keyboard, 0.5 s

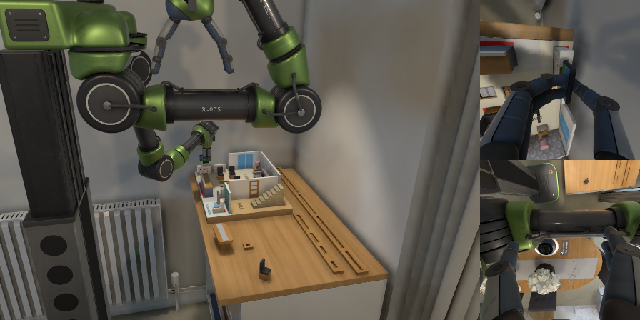R -94 96 742, 0 100 0, 97 0 22, 126, tips 0 -75 146, 12 74 147, -12 74 147. L -163 657 1662, -6 95 30, -18 -31 94, 2, tips 0 21 147, 12 3 136, -12 3 137. Base. Camera 1636, 0 37 93, 100 -1 0

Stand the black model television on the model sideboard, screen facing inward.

L> a6 f6 w9 q1 x2
